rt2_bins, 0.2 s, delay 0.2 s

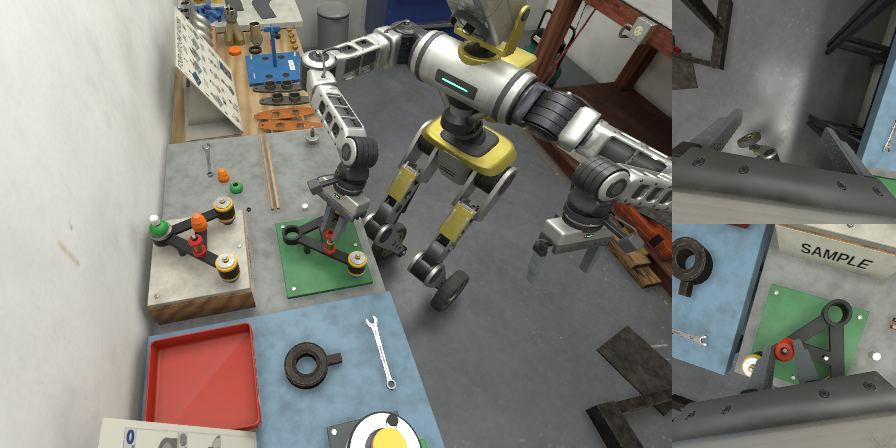R 537 25 139, 34 0 -94, 0 -100 0, 26. L 303 434 208, 13 22 -97, 87 -50 0, 110. Base. Camera 915 416 836, -45 -45 -78, -73 68 3

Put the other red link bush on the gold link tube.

0 128 128 121 128 128 128 217 128 128 128 128 128 128 0 128 128 128
